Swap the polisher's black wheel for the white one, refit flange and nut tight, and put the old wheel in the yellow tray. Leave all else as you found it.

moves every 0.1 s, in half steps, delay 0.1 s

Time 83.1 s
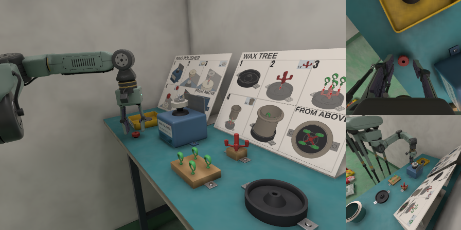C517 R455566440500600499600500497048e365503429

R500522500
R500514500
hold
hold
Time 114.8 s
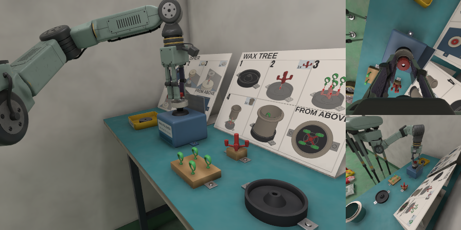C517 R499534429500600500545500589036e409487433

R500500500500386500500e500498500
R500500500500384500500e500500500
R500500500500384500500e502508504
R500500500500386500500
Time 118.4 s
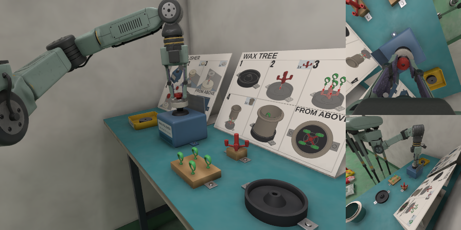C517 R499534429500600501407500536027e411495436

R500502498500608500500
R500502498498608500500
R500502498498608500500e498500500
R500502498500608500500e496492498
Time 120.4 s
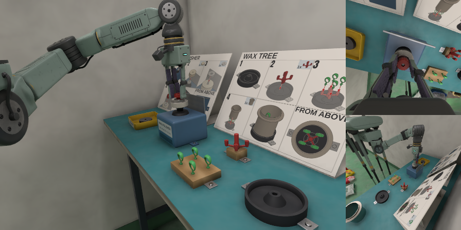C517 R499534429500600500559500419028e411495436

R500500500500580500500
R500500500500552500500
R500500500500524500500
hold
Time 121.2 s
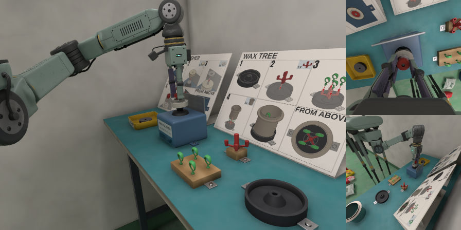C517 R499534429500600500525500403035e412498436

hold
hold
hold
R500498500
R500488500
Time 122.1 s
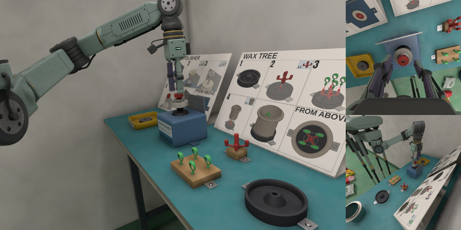C517 R499526429500600500524500403062e413494435

R479434489
R467440483
R459450478e470472491
R463466480e470478493
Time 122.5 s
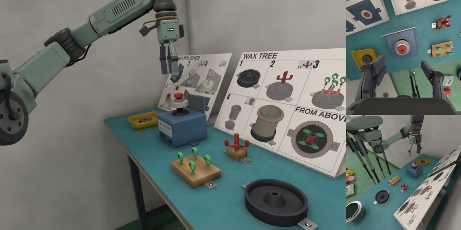C517 R492513425500600500524500403085e410488433

R473476487
R486490493
R496498498
hold
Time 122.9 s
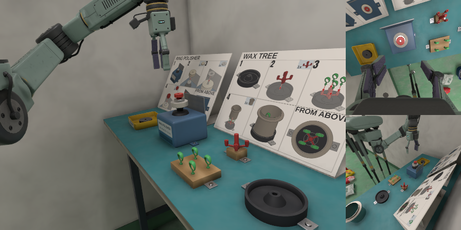C517 R489510423500600500524500403085e407486432

hold
hold
hold
hold
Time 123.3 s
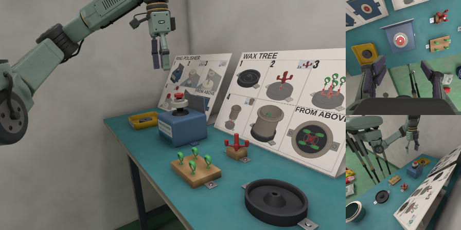C517 R489510423500600500524500403085e407486432

hold
hold
hold
hold
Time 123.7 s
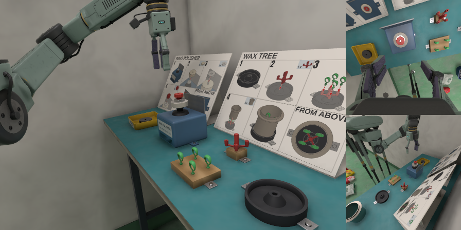C517 R489510423500600500524500403085e407486432

done
